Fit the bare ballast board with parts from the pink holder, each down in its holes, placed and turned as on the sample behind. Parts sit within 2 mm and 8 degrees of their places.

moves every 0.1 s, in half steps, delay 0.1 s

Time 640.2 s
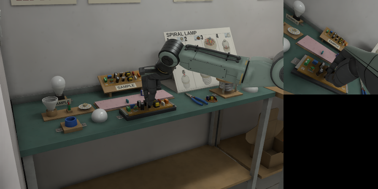C522 R504602499497600508466492594000t520545648i523566650m508554575r487551567e598550430

hold
hold
R501500498t501505499i500495499r500501500
R500500497t500501500i500499500r500500501
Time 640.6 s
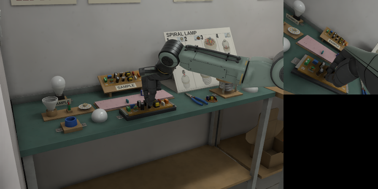C522 R504603499497600508466492594000t520545648i522567650m508554575r487551567e598550430

Rt500499500i500501500r500499500
Rr500499500
Rt500499499i500501499
Rt500499500
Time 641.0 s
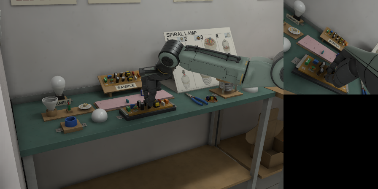C522 R504603498497600508466492594000t519544648i522568651m508554575r487550568e598550430

Rt501497500i500503500
Ri500503500
Rt500498500i499503500m500500502r500500503
Ri499502500m500496505r500499506
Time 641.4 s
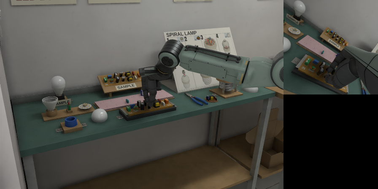C522 R504603498497600508466492594002t520541648i522571650m508554575r487550568e598550430

Rm500499506r500499506
Rm500499509r500499507
Rr500499506
Rm500501505
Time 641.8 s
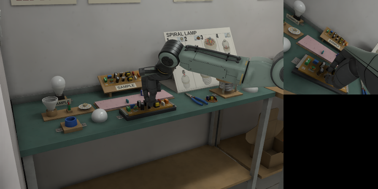C522 R504603498497600508466492594002t520541648i521572650m508552584r487549576e598550430

R500496500t500497501i500502500m500500503r500500503
R501480498m500500503
R501462498
R500452500t500499500i499501500
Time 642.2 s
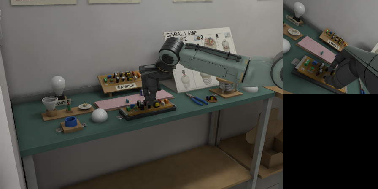C522 R504600498497600508466492594005t519538649i521574650m508552589r487548580e598550430

R499452502
R500470500
hold
hold
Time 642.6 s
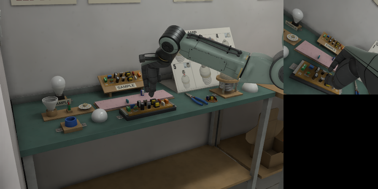C522 R504592498497600508466492594006t519538649i521574650m508552589r487548580e597550431

hold
R500494507506484492500t500499500i500502500
R501488513512468484500t500495500i499505500
R501486516516462484500t500492500i499508500
R502488514518462486500t500490500i499510500
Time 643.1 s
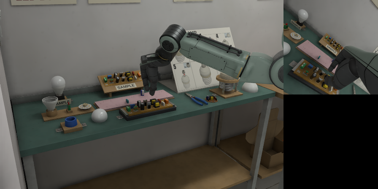C522 R504590500502599512454490588008t519536649i521576650m508553589r487548580e597550431

R502486514521462485500t500489500i499511500
R502486514522460486500t500489500i499511500
R504486515523460489500t500490500i499510500
R505488514521460491500i500506500
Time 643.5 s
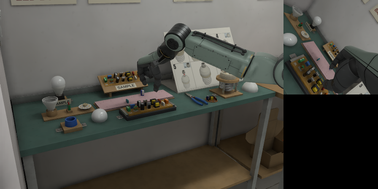C522 R505587504507595529429485569027t519524649i520589650m508553589r487549580e600550429

R505486514523460492500
R507488515524460495500
R507490515524462498500
R506490512523464499500
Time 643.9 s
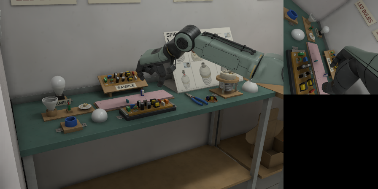C522 R506584508501588547411480540037t519518649i519595650m508553589r487549580e605550425

R506490512520466500500
R506492512517472500500
R504496508512484501500
R500498503504494501500
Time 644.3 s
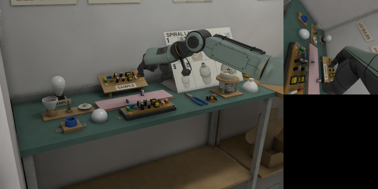C522 R507581511488580559404476513037t519518649i520595650m508553589r487549580e608549421

hold
hold
hold
hold
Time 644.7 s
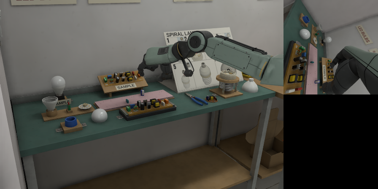C522 R507581511486579560404476510037t519518649i520595650m508553589r487549580e608549421

hold
hold
hold
hold
